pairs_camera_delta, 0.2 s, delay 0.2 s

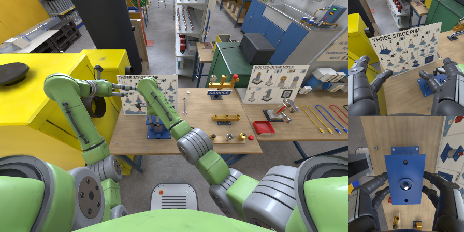R -108 17 709, 1 56 83, -1 -83 56, 71, tips 19 -44 147, 18 43 147, -18 43 147, -18 -44 147. L -283 -144 599, 26 -22 94, 94 28 -19, 126, tips 18 85 141, 18 -84 142, -18 -39 147, -18 39 147. Base. Head 0 55. Camera 755, 0 -57 -82

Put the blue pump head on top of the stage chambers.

R: position x=+0 y=+5 z=+6 rotation rx=-0.1 ry=+0.0 rz=+0.0 grip=-15 thumb thumb_x=+0 thumb_y=+11 thumb_z=-1 index index_x=+0 index_y=-17 index_z=-2 middle middle_x=+0 middle_y=-17 middle_z=-2 ring ring_x=+0 ring_y=+21 ring_z=-3 | L: position x=+0 y=+0 z=+0 rotation rx=+0.1 ry=+0.0 rz=+0.0 grip=-1 thumb thumb_x=+0 thumb_y=+1 thumb_z=+0 index index_x=+0 index_y=-1 index_z=+0 middle middle_x=+0 middle_y=+0 middle_z=+0 ring ring_x=+0 ring_y=+0 ring_z=+0 | base forward=+0 left=+0 turn_left=+0.0
